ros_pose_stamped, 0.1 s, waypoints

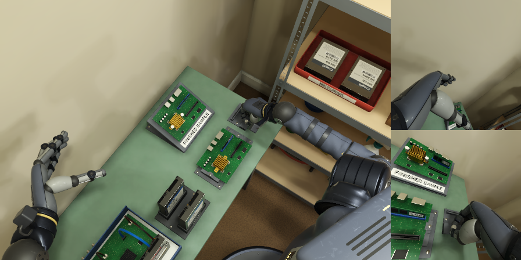R 390 -489 34, 6 7 -100, 90 -44 3, 0, tips 15 36 124, 17 56 126, 6 44 69, -10 40 62, -21 39 55. L 592 9 541, -22 -92 -31, -97 24 0, 96, tips 15 12 123, 21 -106 124, 4 -106 125, -13 -107 122, -28 -104 102. Camera 251 147 1251, 21 -38 -90, -88 -48 0
right_pose: {position: {x: 0.3904, y: -0.4893, z: 0.0336}, orientation: {x: -0.847, y: -0.530, z: -0.046, w: 0.013}}
right_gripper: {position: 0.0000}
right_thumb: {thumb_x: 0.0147, thumb_y: 0.0356, thumb_z: 0.1241}
right_index: {index_x: 0.0172, index_y: 0.0565, index_z: 0.1256}
right_middle: {middle_x: 0.0063, middle_y: 0.0438, middle_z: 0.0694}
right_ring: {ring_x: -0.0096, ring_y: 0.0398, ring_z: 0.0617}
right_little: {little_x: -0.0206, little_y: 0.0391, little_z: 0.0553}
left_pose: {position: {x: 0.5921, y: 0.0094, z: 0.5407}, orientation: {x: 0.502, y: -0.636, z: 0.361, w: 0.461}}
left_gripper: {position: 0.0960}
left_thumb: {thumb_x: 0.0150, thumb_y: 0.0120, thumb_z: 0.1231}
left_index: {index_x: 0.0211, index_y: -0.1056, index_z: 0.1242}
left_middle: {middle_x: 0.0040, middle_y: -0.1062, middle_z: 0.1253}
left_ring: {ring_x: -0.0126, ring_y: -0.1069, ring_z: 0.1215}
left_little: {little_x: -0.0281, little_y: -0.1044, little_z: 0.1022}

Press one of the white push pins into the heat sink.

right_pose: {position: {x: 0.3905, y: -0.4893, z: 0.0336}, orientation: {x: -0.843, y: -0.536, z: -0.042, w: 0.014}}
right_gripper: {position: 0.0006}
right_thumb: {thumb_x: 0.0167, thumb_y: 0.0506, thumb_z: 0.1191}
right_index: {index_x: 0.0189, index_y: 0.0422, index_z: 0.1199}
right_middle: {middle_x: 0.0063, middle_y: 0.0438, middle_z: 0.0664}
right_ring: {ring_x: -0.0096, ring_y: 0.0398, ring_z: 0.0587}
right_little: {little_x: -0.0206, little_y: 0.0391, little_z: 0.0533}
left_pose: {position: {x: 0.5917, y: 0.0094, z: 0.5405}, orientation: {x: 0.502, y: -0.636, z: 0.361, w: 0.461}}
